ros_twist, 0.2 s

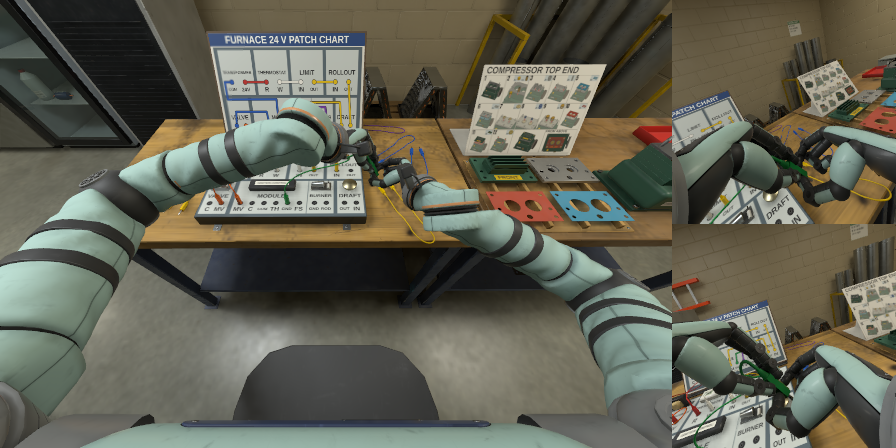R 498 -81 236, 44 77 -47, 87 -50 0, 6, tips 14 25 90, 15 50 92, 5 37 53. L 496 -75 259, 1 -51 -86, -96 25 -16, 3, tips 12 -30 105, 20 -45 106, 5 -47 105. Base. Head 0 49. Camera 119 -1 571, 58 0 -81, 0 -100 0

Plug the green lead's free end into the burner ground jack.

right_twist: {linear: {x: 0.000, y: 0.000, z: 0.000}, angular: {x: 0.00, y: 0.00, z: 0.00}}
right_gripper: {position: 0.015}
right_thumb: {thumb_x: -0.003, thumb_y: -0.036, thumb_z: 0.002}
right_index: {index_x: -0.007, index_y: 0.045, index_z: -0.004}
right_middle: {middle_x: 0.000, middle_y: -0.003, middle_z: 0.015}
left_twist: {linear: {x: 0.000, y: 0.000, z: 0.000}, angular: {x: 0.00, y: 0.00, z: 0.00}}
left_gripper: {position: 0.000}
left_thumb: {thumb_x: 0.000, thumb_y: 0.000, thumb_z: 0.000}
left_index: {index_x: 0.000, index_y: 0.000, index_z: 0.000}
left_middle: {middle_x: 0.000, middle_y: 0.000, middle_z: 0.000}
cmd_vel: {linear: {x: 0.000, y: 0.000}, angular: {z: 0.00}}
head: {pan: 0.00, tilt: 0.00}
